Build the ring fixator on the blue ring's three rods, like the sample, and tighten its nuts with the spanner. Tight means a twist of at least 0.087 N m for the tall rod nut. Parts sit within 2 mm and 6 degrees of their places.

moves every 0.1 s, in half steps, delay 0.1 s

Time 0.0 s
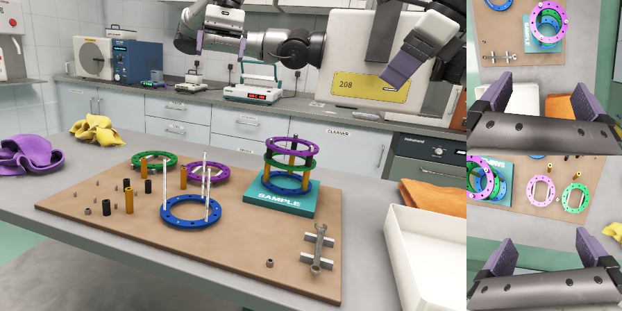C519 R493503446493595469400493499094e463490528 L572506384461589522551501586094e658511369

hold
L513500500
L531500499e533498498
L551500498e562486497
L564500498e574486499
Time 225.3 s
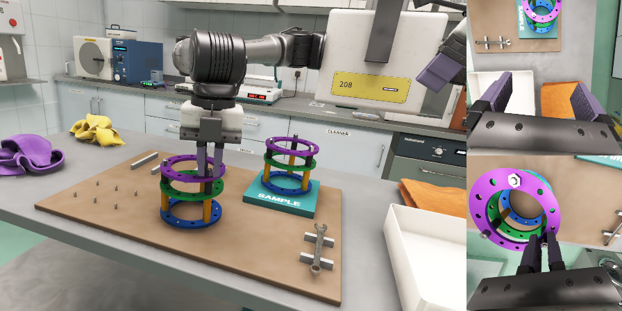C519 R495548364500600500600500502010e479504445 L588507384461589522551501586094e675509369

R500500500500500500497
hold
hold
hold
R498500501500524500500
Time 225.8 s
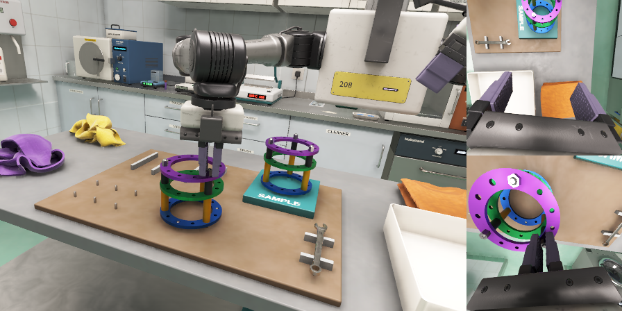C519 R495548364500600500600500502009e479504445 L588507384461589522551501586094e675509369

R498500501500568500500
R497500499500598500500
R497500499500606500500
R497500499500608500500
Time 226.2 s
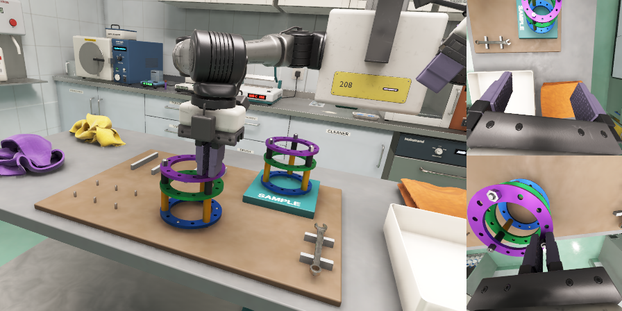C519 R495548364500600500587500452009e479504445 L588507384461589522551501586094e675509369

R498500501500608500500
R498500501500608500500
R498502501500608500500
R497502499501608502500
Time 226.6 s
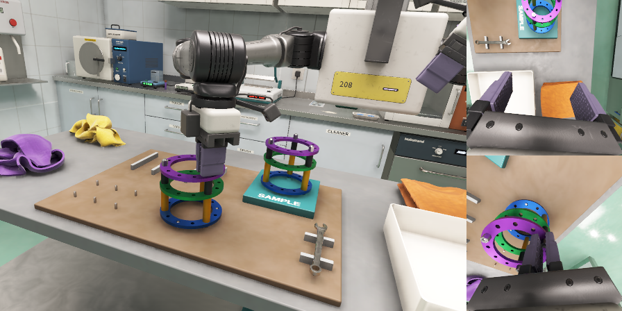C519 R495548364500600500526500403009e479506445 L588507384461589522551501586094e675509369

R498502501501608502500
R498500501500608500500
R498500501500608500500
R498502501500608500500
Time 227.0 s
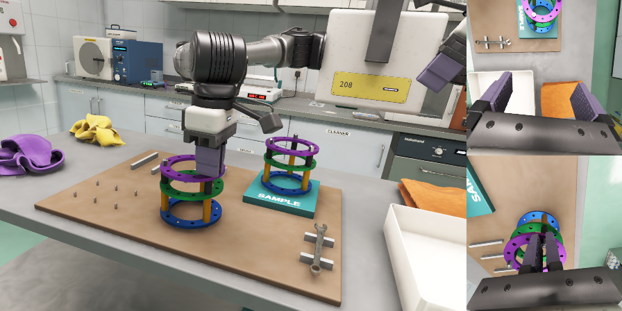C519 R495548364500600500448500414009e480507444 L588507384461589522551501586094e675509369

R498502501500608500500
R498502501501608502500
R498502501501608502500
R500502500500608500500
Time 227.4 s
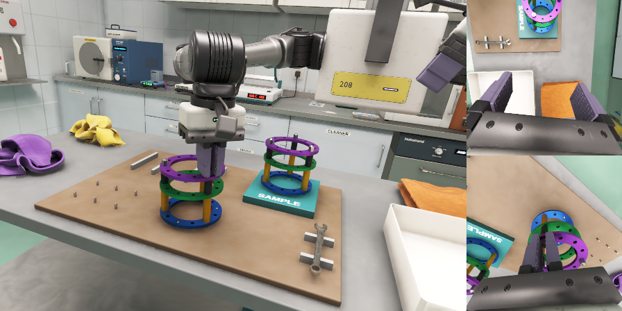C519 R495548364500600500402500478009e480509444 L588507384461589522551501586094e675509369

R498502501498608501500
R498502501499608503500
R499500503500608500500
R499500503500608500500
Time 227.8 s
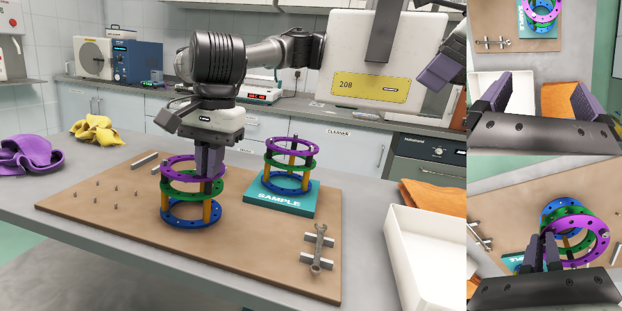C519 R495548364500600500417500555009e480510444 L588506384461589522551501586094e675509369

R500500500500608500500
R500502500500608500500
R500502500500608500500
R500500500500608500500
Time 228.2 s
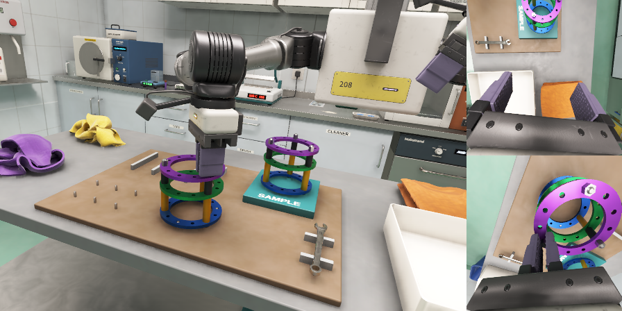C519 R495548364500600500482500598009e481512444 L588506384461589522551501586094e675509369

R500500500500608500500
R500500500500584500508
R500500500500542500500
hold
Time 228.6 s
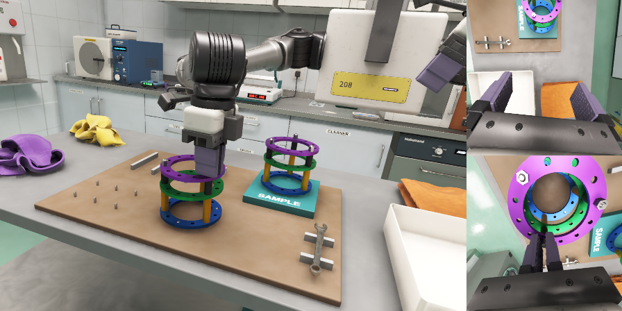C519 R495548364500600500547500588009e482514444 L588507384461589522551501586094e675509369

hold
hold
hold
R500500500500476500500
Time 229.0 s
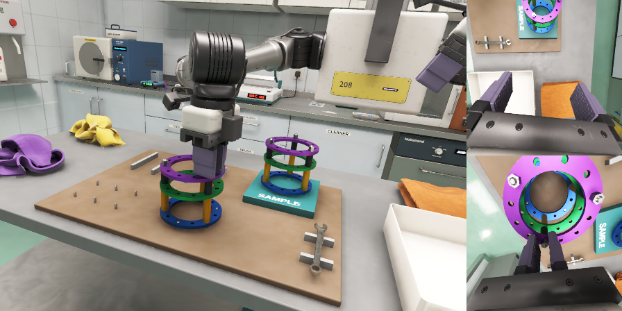C519 R495548364500600500548500587017e482514444 L588507384461589522551501586094e675509369

R500500500500434500500
R500500500500402500500
R500500500500392500500
R500500500500392500500
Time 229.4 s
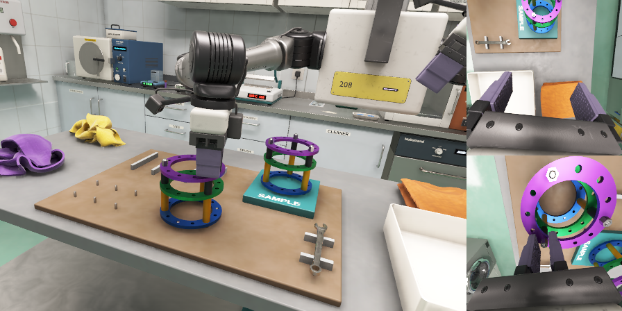C519 R495549364500600500488500599017e481512444 L588507384461589522551501586094e675509369

R500500500500392500500
R498500501500392500500
R498500501500392500500
R500500500500392500500
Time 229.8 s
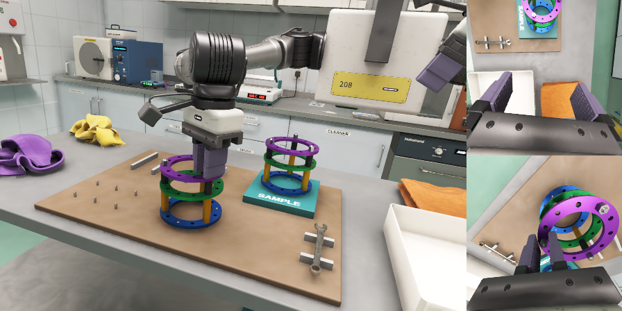C519 R495548364500600500420500560017e480510444 L588507384461589522551501586094e675509369

R502500499500392500500
R500498500500392500500
R500500500500392500500
R500500500500392500500
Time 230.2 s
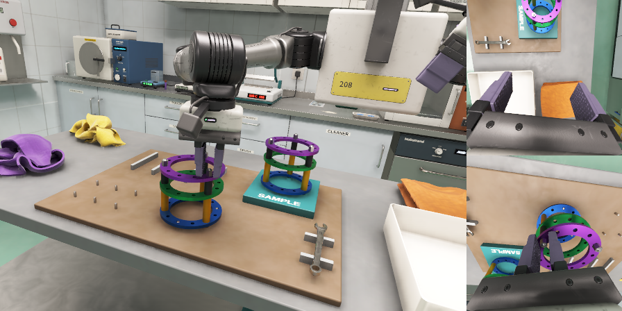C519 R495548364500600500401500484017e480508445 L588507384461589522551501586094e675509369

R500500500500392500500
R500500500500392500500
R500500500500392500500
R500500500500392500500
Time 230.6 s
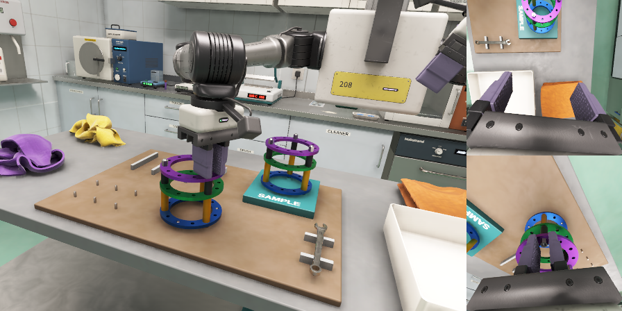C519 R495548364500600500443500418017e479507445 L588507384461589522551501586094e675509369

R500500500500392500500
R500500500500392500500
R500500500501392502500
R500500500501392502500
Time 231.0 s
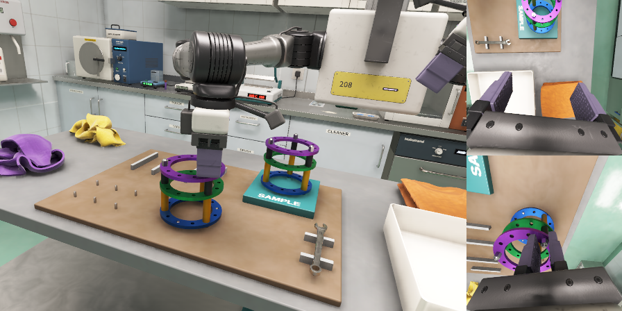C519 R495549364500600500520500402017e479506445 L588507384461589522551501586094e675509369

R500498500502392499500
R500498500502392499500
R500500500500392500500
R500502500500392500500
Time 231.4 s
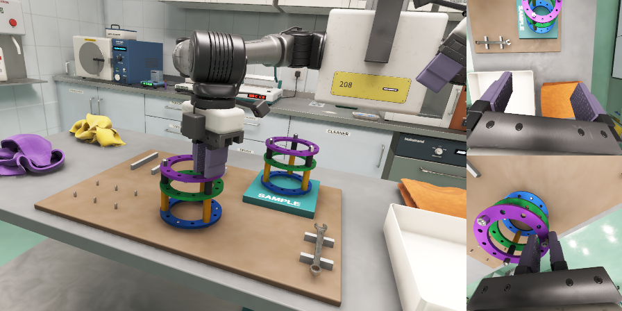C519 R495548364500600500584500446017e479504444 L588507384461589522551501586094e675509369

R500500500500392500500
R500500500500416500500
R500500500500458500500
hold
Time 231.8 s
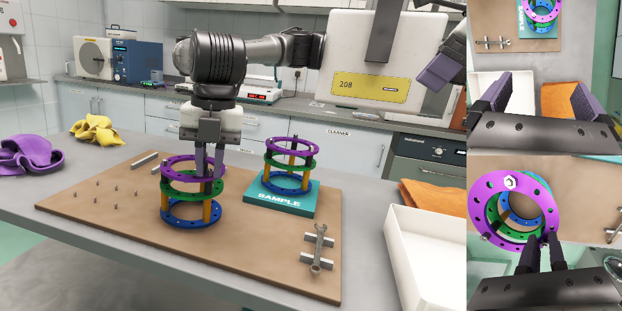C519 R495548364500600500600500502017e479504445 L588507384461589522551501586094e675509369

hold
R500500500500500500500
R500500500500500500497
hold
hold
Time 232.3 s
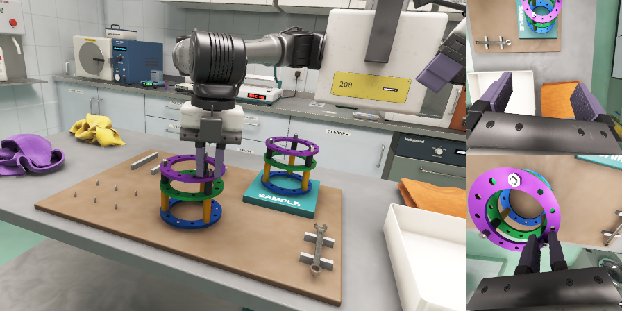C519 R495548364500600500600500502014e479504445 L588507384461589522551501586094e675509369

R501500502500500500497
hold
R500500500500500500497
hold
